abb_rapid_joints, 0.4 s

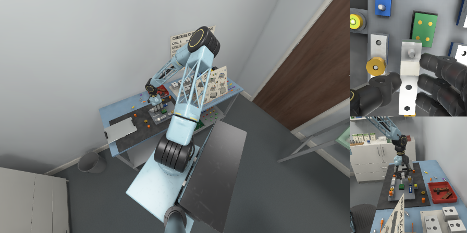R joints 83 58 50 119 -72 43 -139, 471 -374 105, 0 1 -100, -90 43 1, 19, tips 0 -21 175, 30 21 177, 0 21 178, -30 20 177. Torso joints 628. Base. Camera -24 140 968, 28 -50 -82, -87 -49 0
MoveAbsJ [82.8,57.9,50.4,118.8,-71.6,43.1,-138.7], vmax, fine, tool0;
g_MoveTo 18.6;
Set_thumb [0.0,-21.2,175.0];
Set_index [30.3,21.1,177.5];
Set_middle [0.0,20.7,177.8];
Set_ring [-30.3,20.4,177.4];
Set_torso [627.5];
Set_base [0.0,0.0,0.0];

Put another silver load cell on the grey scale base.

MoveAbsJ [88.5,61.2,50.5,108.3,-67.6,47.3,-150.4], vmax, fine, tool0;
g_MoveTo 3.7;
Set_thumb [0.0,-5.8,169.3];
Set_index [30.3,12.9,174.9];
Set_middle [0.0,12.3,175.2];
Set_ring [-30.3,12.6,174.6];
Set_base [0.1,-0.1,0.0];
